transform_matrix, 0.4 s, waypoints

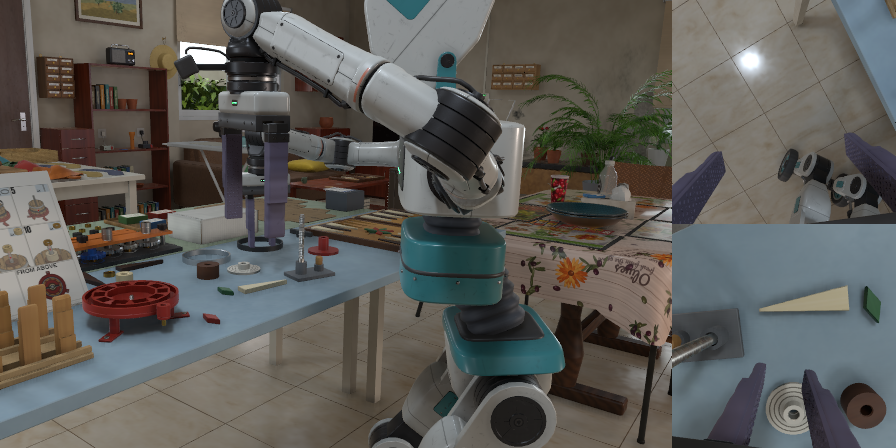R 463 -202 93, 0 0 -100, 90 43 -1, 39. L 360 420 271, 0 0 -100, 56 -83 0, 128. Base. Camera 201 1207 427, 6 -98 -20, -100 -6 3
right matrix: -0.434 0.901 -0.005 0.463 0.901 0.434 -0.004 -0.202 -0.001 -0.006 -1.000 0.093; gripper: 0.039
left matrix: 0.826 0.564 -0.001 0.360 0.564 -0.826 0.000 0.420 -0.001 0.000 -1.000 0.271; gripper: 0.128
base: 0.000 0.000 0.000

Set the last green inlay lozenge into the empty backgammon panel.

right matrix: -0.563 0.827 -0.007 0.507 0.827 0.563 0.003 -0.090 0.006 -0.004 -1.000 0.083
left matrix: 0.826 0.564 -0.001 0.360 0.564 -0.826 -0.002 0.420 -0.002 0.001 -1.000 0.271
